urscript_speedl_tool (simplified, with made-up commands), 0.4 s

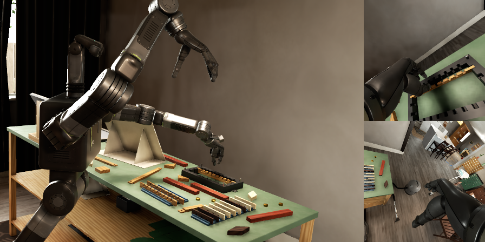R 43 102 1262, 0 100 0, 100 0 -1, 96, tips 15 -12 123, 21 106 124, 4 106 125, -13 107 122, -28 104 102. L 228 610 2080, 4 100 8, -69 8 -72, 8, tips 15 -30 124, 15 -63 126, 6 -43 74, -9 -40 66, -21 -39 59. Base. Camera 1572, 1 19 98, 100 -7 0

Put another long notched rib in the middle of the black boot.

right: speedl(in_tool([0.000, 0.000, 0.000, 0.00, 0.00, 0.00]), a=5)
right: rq_move(0)
right: set_thumb([0.000, 0.000, 0.000])
right: set_index([0.000, 0.000, 0.000])
right: set_middle([0.000, 0.000, 0.000])
right: set_ring([0.000, 0.000, 0.000])
right: set_little([0.000, 0.000, 0.000])
left: speedl(in_tool([-0.001, -0.002, -0.020, 0.00, 0.00, 0.00]), a=5)
left: rq_move(235)
left: set_thumb([0.000, 0.000, 0.000])
left: set_index([0.000, 0.000, 0.000])
left: set_middle([0.000, 0.000, 0.000])
left: set_ring([0.000, 0.000, 0.000])
left: set_little([0.000, 0.000, 0.000])
set_base([0.000, 0.000, 0.000])
